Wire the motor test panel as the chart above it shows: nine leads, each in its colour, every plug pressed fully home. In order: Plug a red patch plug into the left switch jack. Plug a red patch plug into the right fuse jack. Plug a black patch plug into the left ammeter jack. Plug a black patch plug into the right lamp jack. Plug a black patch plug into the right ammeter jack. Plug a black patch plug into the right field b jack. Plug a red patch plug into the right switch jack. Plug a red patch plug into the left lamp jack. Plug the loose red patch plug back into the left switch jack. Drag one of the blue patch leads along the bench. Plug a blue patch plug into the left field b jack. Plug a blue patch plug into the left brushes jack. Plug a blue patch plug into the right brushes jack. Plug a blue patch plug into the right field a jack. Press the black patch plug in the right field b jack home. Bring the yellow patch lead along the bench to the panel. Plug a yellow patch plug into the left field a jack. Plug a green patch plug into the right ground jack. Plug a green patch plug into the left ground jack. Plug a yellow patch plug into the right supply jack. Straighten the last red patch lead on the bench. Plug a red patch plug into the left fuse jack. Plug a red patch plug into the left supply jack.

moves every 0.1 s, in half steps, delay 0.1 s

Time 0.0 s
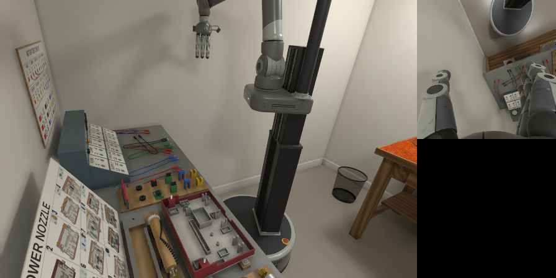C526 R492526617500600500502500400152t500408676i530590678m500590678r470590678e569437558

hold
B504500506
B515500520
B529501538
R489502497 B539502552
B543502557
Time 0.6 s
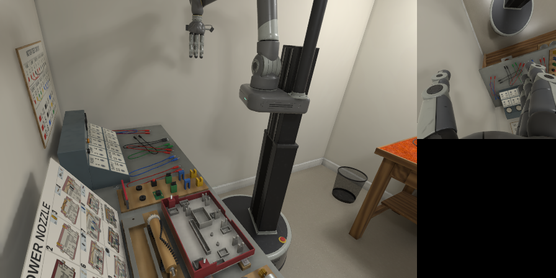C526 R478526608499600500510500401152t500408676i530590678m500590678r470590678e561437556

B541502553
B533501544
B521501528
hold
R509498504
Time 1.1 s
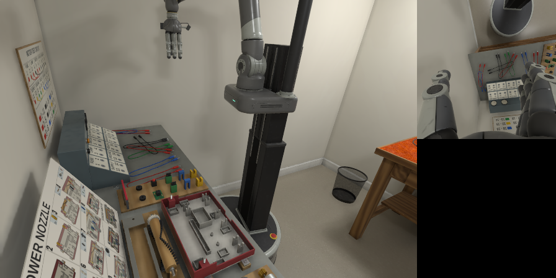C526 R450527586500600500526500404152t500408676i530590678m500590678r470590678e540437548

hold
hold
R494502496
hold
hold
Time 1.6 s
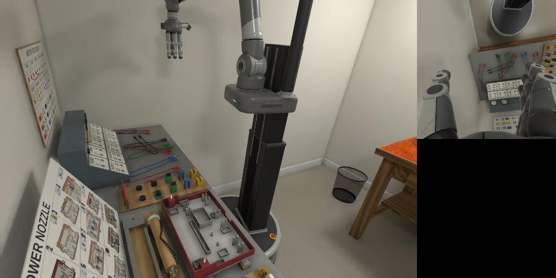C526 R451527587500600500526500403152t500408676i530590678m500590678r470590678e540437548

hold
hold
Ri500501500r500501500
Ri500508497r500508497
Ri500517491r500517491
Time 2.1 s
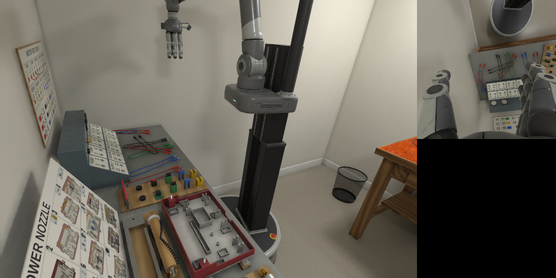C526 R451526587500600500526500403152t500408676i530591678m500590678r470591678e540437548

Ri500528483r500528483
Ri500524485r500524485
Ri500518487r500518487
Ri500509492r500509492
hold
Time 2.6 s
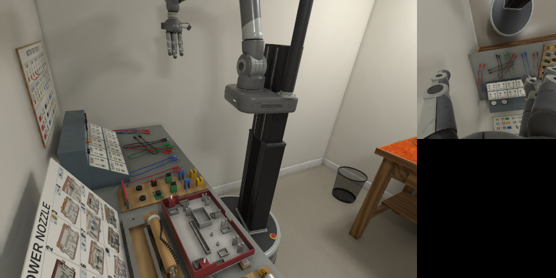C526 R451526587500600500526500403152t500407676i530621660m500590678r470621660e540437548

hold
R492522484t500506500m500494500
R484544468499500503500t500512500m500488500
R476560458495500512500m500489500
R475568450489502519500t500510499m500490499
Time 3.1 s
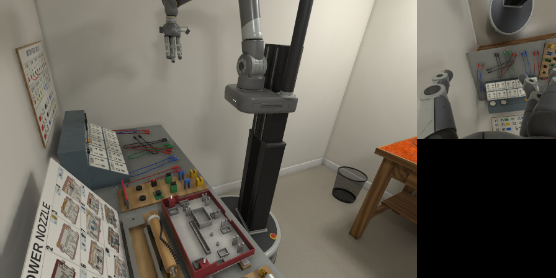C526 R448533582498600499526500403143t500415677i530624657m500581679r470624657e539437549

R474570448488502524500t500508499m500490499
R469574448486502530500t500507500m500489500
R466576448486502530500t500507500m500488500
R467576449485504528500t500507500m500487500
R467576449486504525500t500507500m500488500
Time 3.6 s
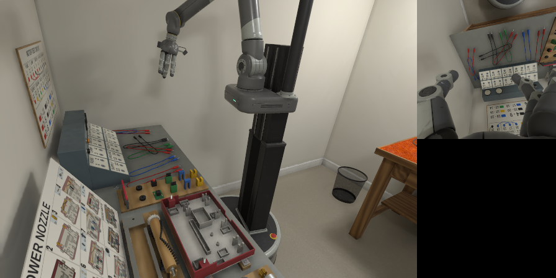C526 R439554567476596487524493403116t500426676i530624657m500565678r470624657e538437549

R466576450489502522500t500508500m500488500
R465578448492502515500t500508500m500488500
R464578451494504510500t500509500m500488497
R464576451497504504500t500509499m500488491e438532541
R465574453501504497500t500510500m500487485e427534519
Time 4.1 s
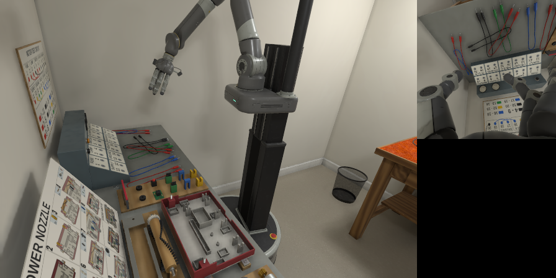C526 R430576553463591480522488403086t500437676i530624656m500547677r470624656e528443561

R466570455504504494500t500510500m500488485e419534494
R467568456505504488500t500510500m500489490e418534481
R466566459508504485500t500510497m500490496e414538472
R467568461510504479500t500512490m500490499e412544464
R466570459512506476500t500512486m500495500e410550456
